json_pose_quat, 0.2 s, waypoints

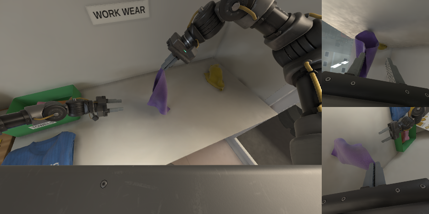R 530 -18 377, -2 64 -77, -13 76 64, 2. L 486 239 149, 34 -87 -37, 93 36 0, 50. Base. Head 0 56. Camera 121 0 667, 56 0 -83, 0 -100 0
{"right": {"position": [0.530, -0.018, 0.377], "rotation": [0.013, -0.067, 0.938, 0.341], "gripper": 0.002}, "left": {"position": [0.486, 0.239, 0.149], "rotation": [0.465, 0.466, 0.683, -0.317], "gripper": 0.050}, "base": [0.000, 0.000, 0.000], "head": [-0.001, 0.977]}

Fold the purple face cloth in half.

{"right": {"position": [0.530, -0.018, 0.375], "rotation": [0.012, -0.066, 0.937, 0.342], "gripper": 0.004}, "left": {"position": [0.485, 0.222, 0.148], "rotation": [0.469, 0.470, 0.671, -0.330], "gripper": 0.044}}
